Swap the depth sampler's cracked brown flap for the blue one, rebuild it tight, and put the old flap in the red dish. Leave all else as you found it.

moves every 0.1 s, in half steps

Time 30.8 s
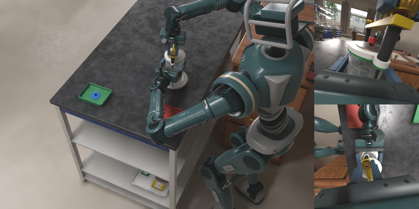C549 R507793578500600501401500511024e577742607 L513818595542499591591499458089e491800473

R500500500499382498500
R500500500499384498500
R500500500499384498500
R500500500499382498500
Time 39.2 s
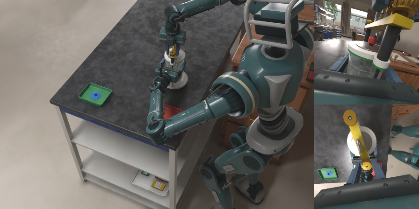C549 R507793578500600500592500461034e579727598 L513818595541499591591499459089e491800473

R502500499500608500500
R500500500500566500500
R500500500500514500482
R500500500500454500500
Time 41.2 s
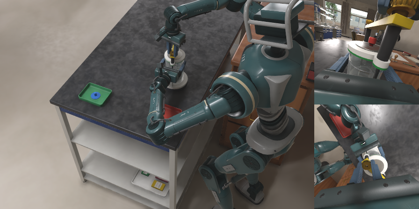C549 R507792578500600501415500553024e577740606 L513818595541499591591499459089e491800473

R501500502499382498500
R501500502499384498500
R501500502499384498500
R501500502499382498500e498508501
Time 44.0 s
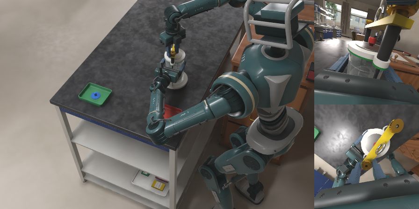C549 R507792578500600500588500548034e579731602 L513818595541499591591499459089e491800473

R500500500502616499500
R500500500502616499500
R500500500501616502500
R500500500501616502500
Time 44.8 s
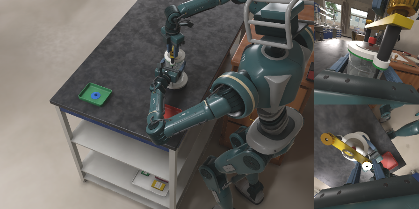C549 R507792578500600500560500420034e579725595 L513818595541499591591499459089e491800473

hold
R502498499500500500482
hold
R500500500
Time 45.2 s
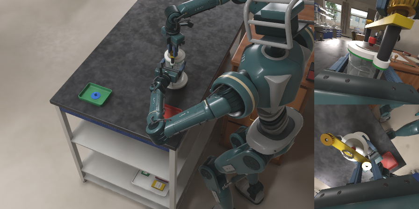C549 R507792578500600500560500420025e579725595 L513818595541499591591499459089e491800473

hold
R500500500500492500500
R500500500500450500500e497504502
R500500500499406498490
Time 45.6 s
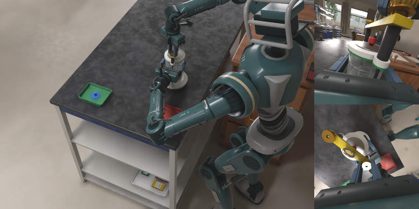C549 R507792578500600500573500431024e579725596 L513818595541499591591499459089e491800473

R500500500499386498500
R500500500499384498500
R500500500499384498500
R500500500499382498500
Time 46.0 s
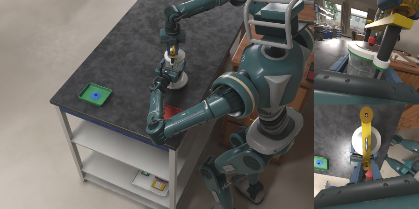C549 R507792578500600501599500512024e579730600 L513818595541499591591499459089e491800473

R502500499499382498500
R502500499499384498500
R502500499499384498500
R503500500499382498500
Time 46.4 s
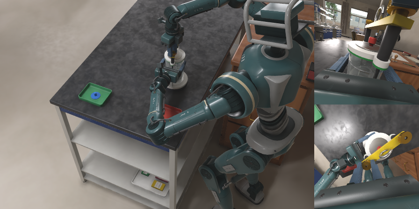C549 R507792578499600501553500585024e578734603 L513818595541499591591499459089e491800472

R503500500499382498500e496514508
R503500500499384498500
R503500500499384498500
R503500500499382498500
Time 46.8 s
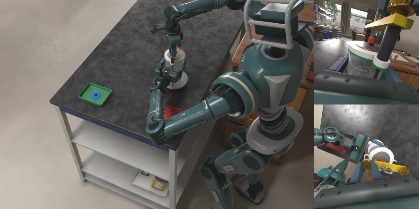C549 R507792578499600500466499594024e578738605 L513818595541499591591499459089e491800473

R501500502499382498500
R502502503499384498500
R502502503499384498500
R502502503500384497500
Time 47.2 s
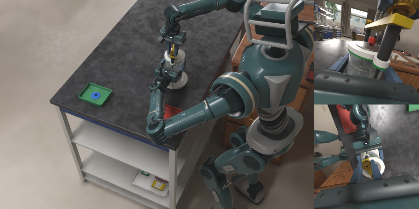C549 R507792578499600500405499533024e577742607 L513818595541499591591499459089e491800473

R502502503500384497500
R500502503500382497500e497508500
R500502503499382498500
R500502503499384498500
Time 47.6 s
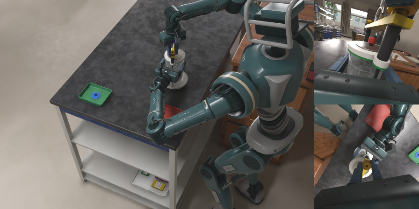C549 R507792578500600500416499446024e576744608 L513818595541499591591499459089e491800473

R500502503499384498500
R500502503500392500500
R500502503502432499500
R498502501500484500510
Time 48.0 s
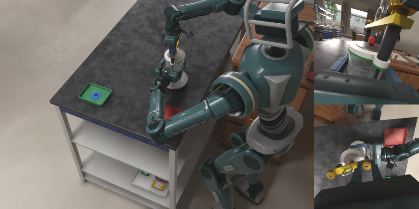C549 R507792578500600500473500404024e576746608 L513818595541499591591499459089e491800473

R498502501501546502500
R498502501503596500500
R500500500502614499500
R500498500500616500500e503482495
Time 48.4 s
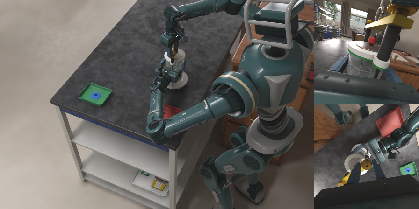C549 R507792578500600500425500434034e576745608 L513818595541499591591499459089e491800473

R500498500501618502500
R500500500501618502500
R500500500500616500500
R499500498500616500500
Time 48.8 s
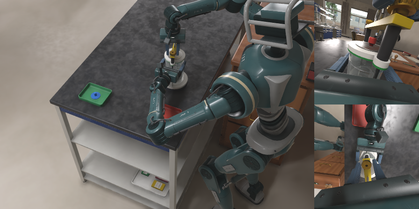C549 R507792579500600500402500517034e577742607 L513818595541499591591499459089e491801473

R499500498503618500500
R502500499501618502500
R501500502500616500500
R501498502500616500500e504480492
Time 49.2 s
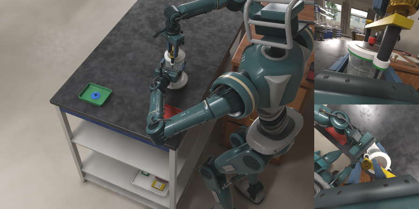C549 R507792578500600500452500588034e577739606 L513818595541499591591499459089e491800473

R500500500501618502500
R499500498501618502500
R500500500500616500500
R500500500502616499500
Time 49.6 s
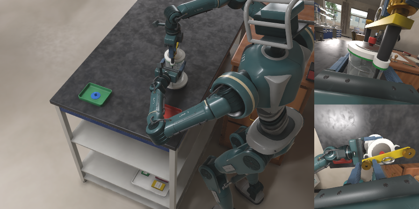C549 R507792578500600500539500592034e578735604 L513818595541499591591499459089e491801472

R500500500502616499500
R500500500501618502500e503476485
R500498500501618502500
R502498499500616500500
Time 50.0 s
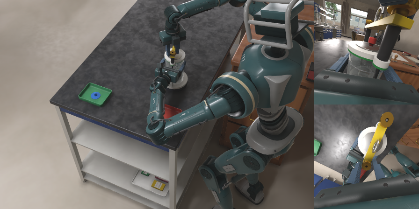C549 R507792578500600500596500527034e579730601 L513818595541499591591499459089e491800473

R500500500500616500500
R500500500502616499500
R500500500502616499500
R500500500501610502500
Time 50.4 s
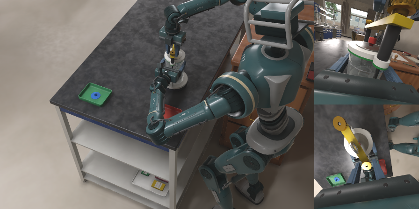C549 R507792578500600500575500434034e579726596 L513818595541499591591499459089e491800473

R500500500501568502500
R502500499500514500482
R500500500499454498500
R500500500499406498500
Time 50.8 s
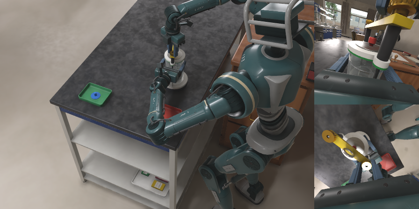C549 R507792578500600500572500431025e579726596 L513818595541499591591499459089e491800473

R500500500500386500500
R500500500498382501500e498514517
R500500500497382500500
R500500500499384498500
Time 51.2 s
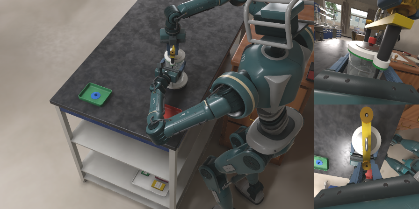C549 R507792578500600500599500512024e579730600 L513818595541499591591499459089e491800473

R502500499499384498500
R502500499499382498500
R502500499499382498500
R503500500499384498500
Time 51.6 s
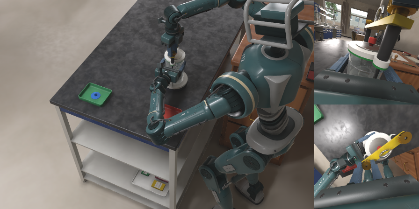C549 R507792578500600500552500585024e578734603 L513818595541499591591499459089e491800473

R503500500499384498500
R503500500499382498500
R503500500499382498500
R503500500499384498500e499510506
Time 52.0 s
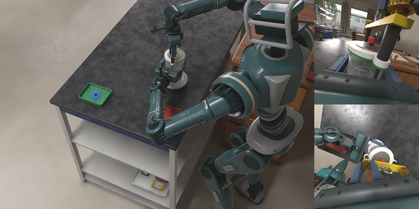C549 R507792578499600500466499594024e577738605 L513818595541499591591499459089e491800473

R501500502499384498500
R501500502499384498500
R502500503499384498500
R502500503499382498500
